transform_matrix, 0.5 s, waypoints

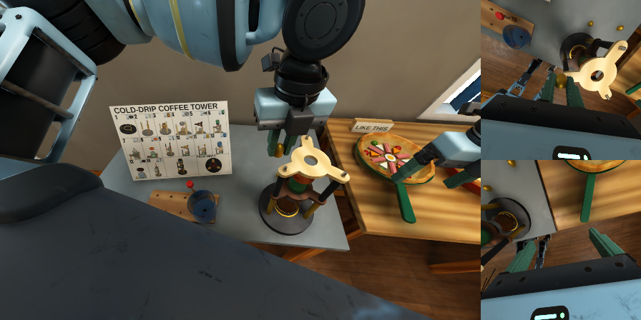R 483 -301 1042, 0 0 -100, 24 -97 0, 104. L 397 29 1110, -1 1 -100, 45 -89 -1, 21. Base. Head 20 52. Camera 161 26 1355, 58 21 -78, 34 -94 0
right matrix: 0.971 0.238 -0.002 0.483 0.238 -0.971 0.000 -0.301 -0.002 -0.001 -1.000 1.042; gripper: 0.104
left matrix: 0.891 0.455 -0.005 0.397 0.455 -0.890 0.013 0.029 0.001 -0.014 -1.000 1.110; gripper: 0.021
base: 0.000 0.000 0.000
head: 0.352 0.901

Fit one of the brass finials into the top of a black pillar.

right matrix: 0.973 0.232 0.000 0.483 0.232 -0.973 -0.008 -0.300 -0.002 0.007 -1.000 1.042
left matrix: 0.891 0.455 0.000 0.391 0.455 -0.891 -0.004 0.005 -0.002 0.004 -1.000 1.094; gripper: 0.017
head: 0.346 0.902
